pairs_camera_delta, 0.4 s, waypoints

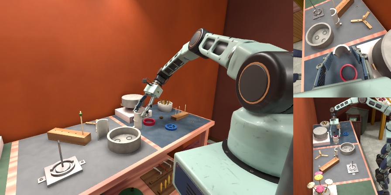R -40 85 832, -52 84 -17, -59 -21 78, 74. Base. Camera 389, 1 -97 -26

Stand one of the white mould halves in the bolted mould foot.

position x=+0 y=+0 z=+0 rotation rx=+0.3 ry=+0.3 rz=+0.0 grip=-17 | base forward=+0 left=+0 turn_left=+0.0
